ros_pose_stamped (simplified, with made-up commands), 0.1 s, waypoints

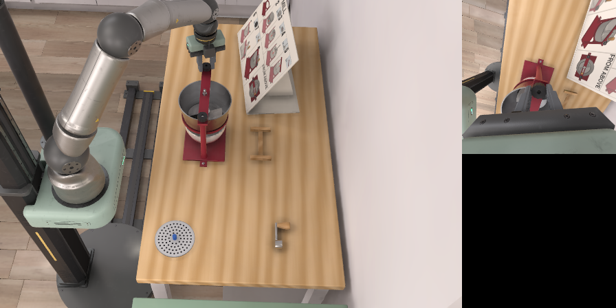R 392 384 223, 0 0 -100, 94 35 0, 29. Base. Camera 464 -736 1350, 1 57 -82, 100 2 3
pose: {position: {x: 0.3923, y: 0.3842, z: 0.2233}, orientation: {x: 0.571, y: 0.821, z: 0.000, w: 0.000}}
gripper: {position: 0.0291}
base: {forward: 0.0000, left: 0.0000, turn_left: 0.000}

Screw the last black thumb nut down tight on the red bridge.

pose: {position: {x: 0.3936, y: 0.3849, z: 0.2229}, orientation: {x: 0.678, y: 0.735, z: 0.000, w: 0.000}}
gripper: {position: 0.0212}
base: {forward: 0.0000, left: 0.0006, turn_left: 0.000}
